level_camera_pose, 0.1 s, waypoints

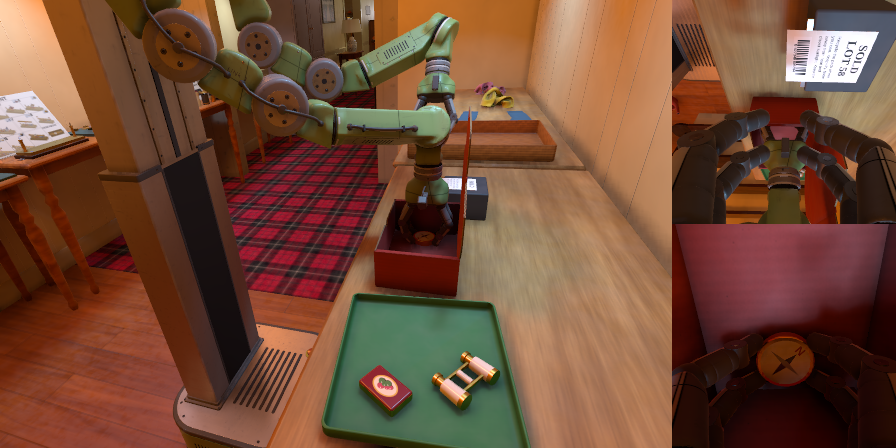R 175 449 748, 0 100 0, -95 0 30, 36, tips 19 -25 146, 18 27 146, -18 27 146, -18 -25 146. L 224 262 918, -13 90 -42, 96 0 -30, 25, tips 18 21 146, 18 -20 146, -18 -20 146, -18 20 146. Base. Camera 466, -4 47 88, 100 8 0
R544612437500600500405500530036t500500500i500500500m500500500r500500500 L556565479487590458596500470025t500500500i500500500m500500500r500500500 B500500500

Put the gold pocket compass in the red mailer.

R544612437500600500405500531064t499485500i500517500m500517500r500482500 L556565479487590458595500470026 B500499500
